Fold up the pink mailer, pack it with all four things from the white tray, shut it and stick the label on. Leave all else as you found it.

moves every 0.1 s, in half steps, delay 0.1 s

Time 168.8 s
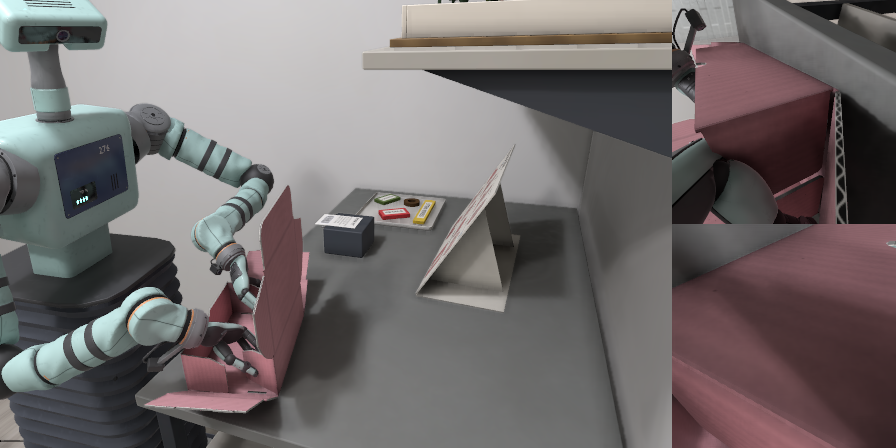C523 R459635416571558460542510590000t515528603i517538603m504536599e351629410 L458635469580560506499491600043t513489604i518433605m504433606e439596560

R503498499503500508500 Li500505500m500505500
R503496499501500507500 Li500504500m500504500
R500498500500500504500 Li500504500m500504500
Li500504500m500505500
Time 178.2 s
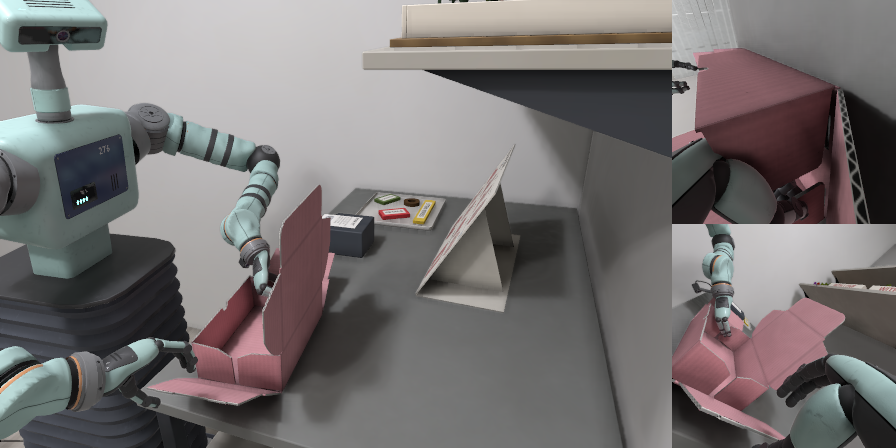C523 R436612381534587535560451563048t512509604i518569605m503569605e353614385 L468635470580559490518491598000t513474603i517465603m504465604e444585567

hold
hold
R500494504
hold
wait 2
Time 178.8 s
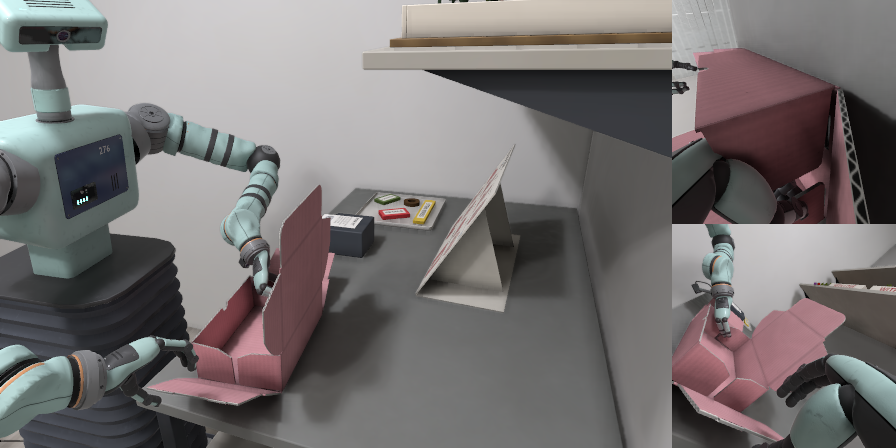C523 R436612381534587535560451563048t512509604i518569605m503569605e353614385 L468635470580559490518491598000t513474603i517465603m504465604e444585567

R498516486509500491500
R495534469519498483500
R493542463520498481500
R494544466518498480500
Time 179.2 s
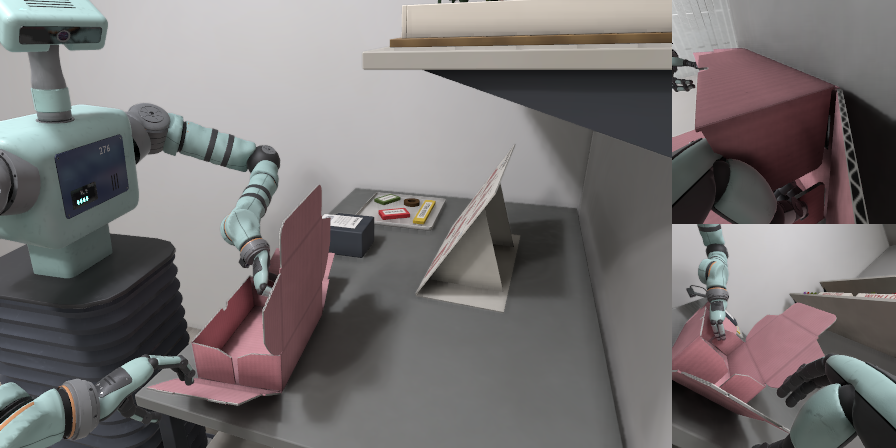C523 R435617377540580544555440559048t512509604i518569605m503569605e354616386 L468635470580559490518491598000t513474603i517465603m504465604e444585567

R496554480513500486500
R501558498508500493500e519512520
R505536518504500495500e515514525
R509508533504500497500
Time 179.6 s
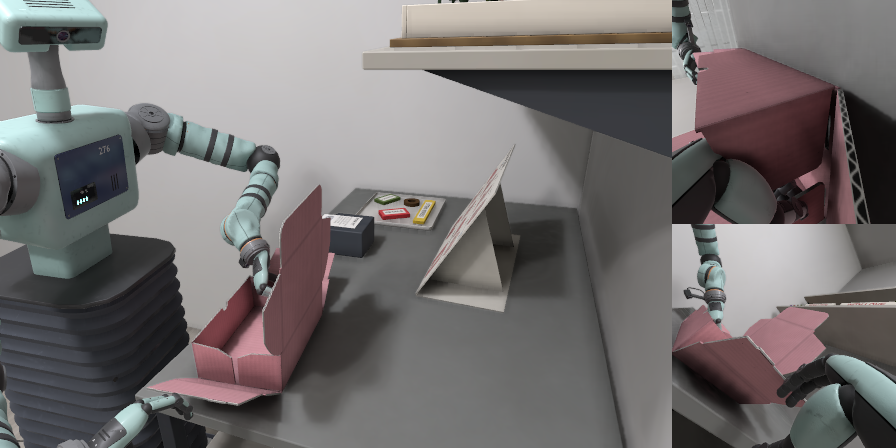C523 R436629374547571552548430552048t512509604i518569605m503569605e357617389 L468635470580559490518491598000t513474603i517465603m504465604e444585567

R509492537510500489500 L498502504
R510490538518498482500
R517494544519490485500
R523500549513480491500
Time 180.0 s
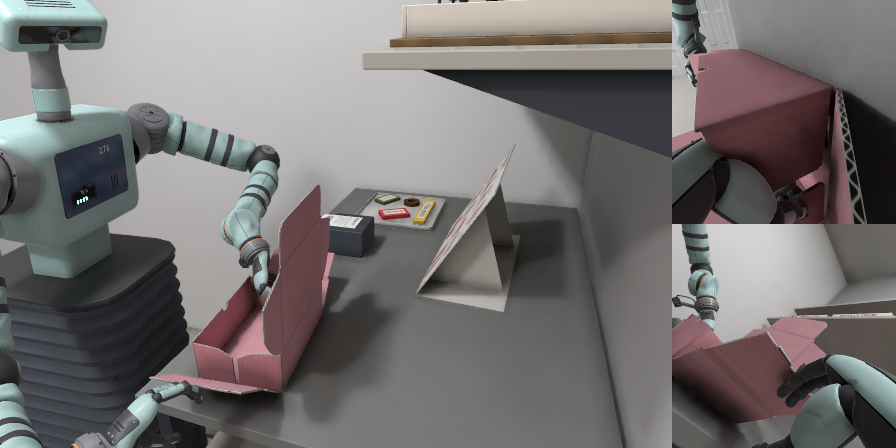C523 R438628382552561559541421546048t512509604i518569605m503569605e358621395 L468635470580559490518491598000t513474603i517465603m504465604e443585567

R530500548508474493500
R533494547508474493500
R536488546509476495500
R536486544509476495500
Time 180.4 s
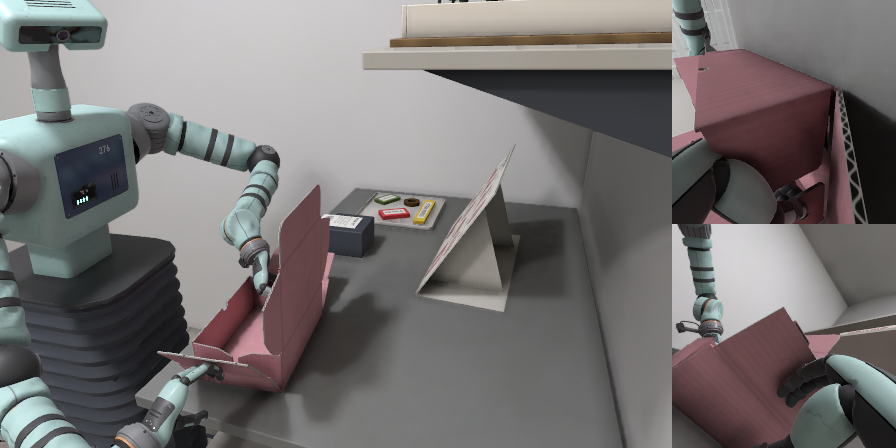C523 R445628393543553573527415546048t512509604i518569605m503569605e366619396 L468635470580559490518491598000t513474603i517465603m504465604e444585567

R529486541506480496500
R520484536503484499500
R516486536500486500500
R516486536500488500500
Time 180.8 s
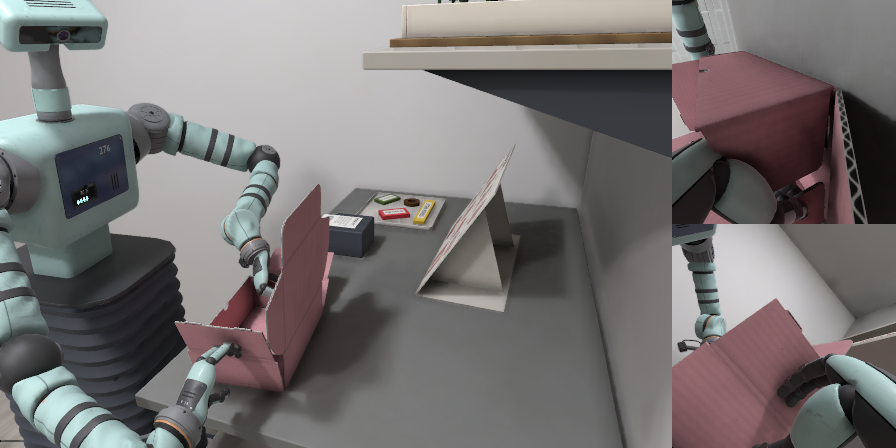C523 R450625402533549580519413546048t512509604i518569605m503569605e375614396 L468635470580559490518491598000t513474603i517465603m504465604e444585567

R518488537498488499500
R517488535497488501500i500501501
R509492522497492501500i500502501
R502496510
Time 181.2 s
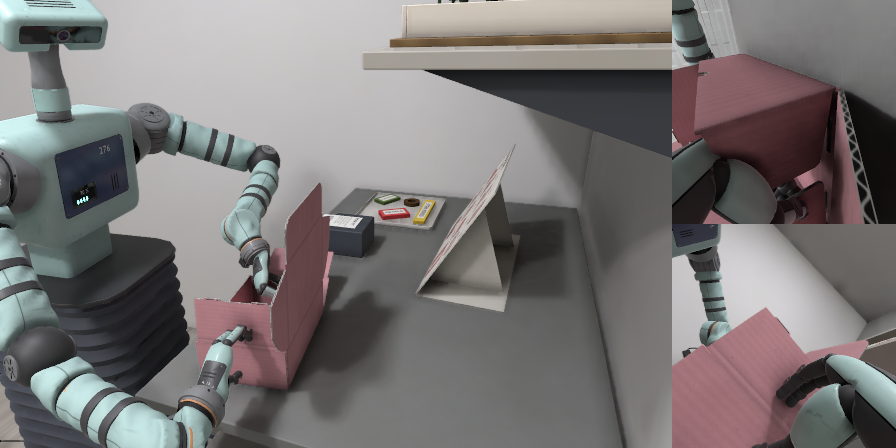C523 R454623409526550583515414548046t512509604i517566605m503569605e380612398 L468635471580559490518491598000t513474603i517465603m504465604e443585567

Ri501505500
hold
R497494501i501506500
R492478489491506505500i501506500 L500502500500500496500
R485460480481510507500i501506500 L500502500499500493500
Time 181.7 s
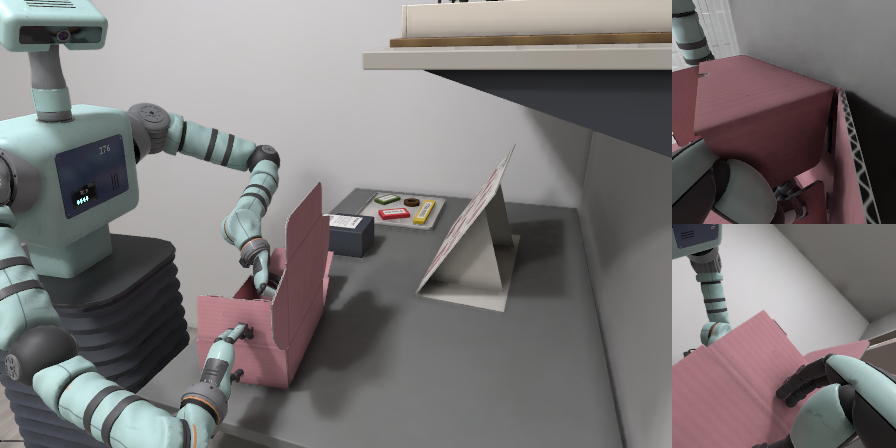C523 R454623409525550583515414548047t512509604i518567605m503569605e381612398 L468635471580559490519492598000t513474603i517464603m504465604e443585568

R483452490479508507500e475512492
R486456511479506507500e482512500
R493472532481500507500i500501500
R503488544484494506500
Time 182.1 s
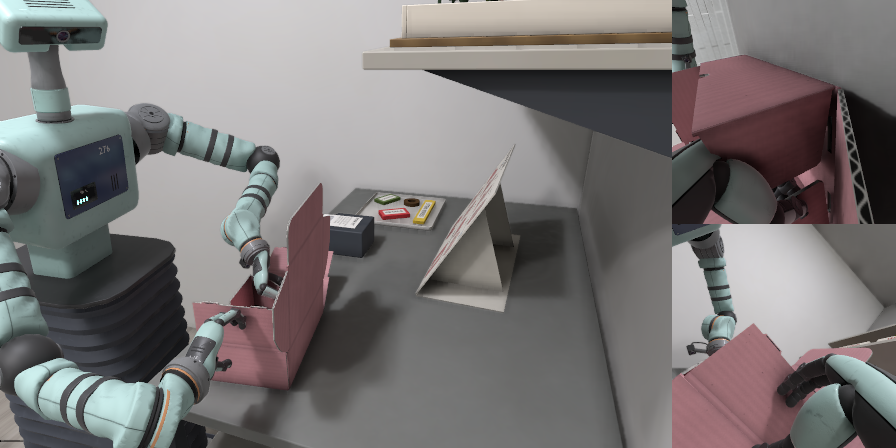C523 R451614407527564572523423560049t512509604i518572605m503569605e375615396 L468635470581558489519491598000t513474603i517464603m504465604e443585568

R510500545479490507500i499500500
R510506538473488509500
R508510528469490509500
R507512523466492510500i500500501
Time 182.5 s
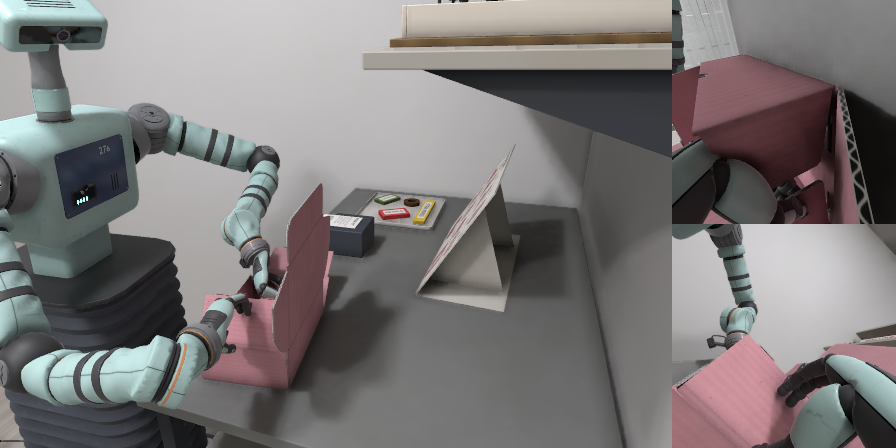C523 R452615415518577562522436573049t512509604i518571605m503569605e377614397 L468635470581558489519491598000t513474603i517464603m504465604e443585568

R505514518464496509500 Lt502468484m502515488
R504514515464498509500i501497500e513492502
R503516512464500509500e514492502
R504516511467500509500i500496500e513492500
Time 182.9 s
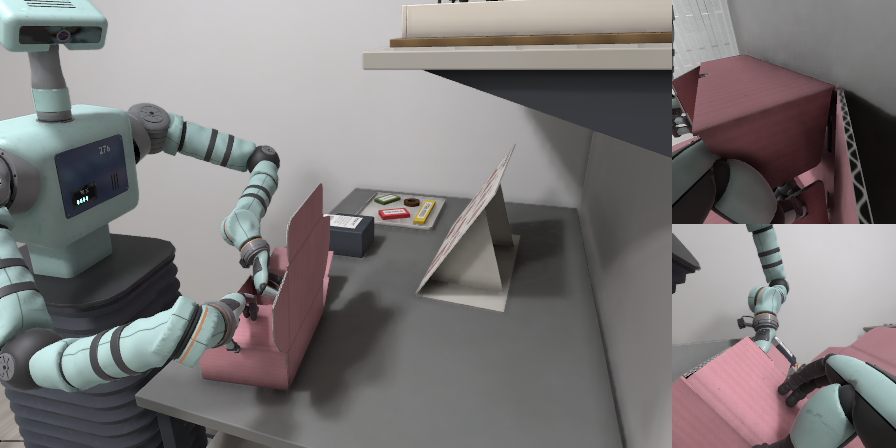C523 R453618419510591540523459588050t512509604i518573606m503569605e380611396 L468635470581558490519491598000t513474603i517464603m504465604e443585567

R504510506480500506500i500498500e511494501
hold
Ri500500499
Rm500499500
